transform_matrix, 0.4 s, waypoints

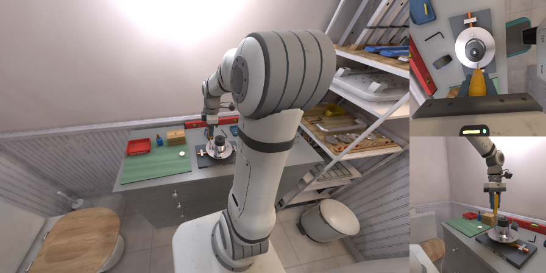R 480 -42 195, -1 0 -100, -98 21 1, 27. Base. Camera 2 127 664, 68 -20 -70, -28 -96 0
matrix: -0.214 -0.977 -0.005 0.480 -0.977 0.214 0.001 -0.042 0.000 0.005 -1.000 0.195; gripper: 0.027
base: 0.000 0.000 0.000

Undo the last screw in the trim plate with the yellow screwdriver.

matrix: 0.080 -0.997 -0.002 0.480 -0.997 -0.080 -0.005 -0.041 0.004 0.003 -1.000 0.191; gripper: 0.000
base: 0.000 0.000 -0.001
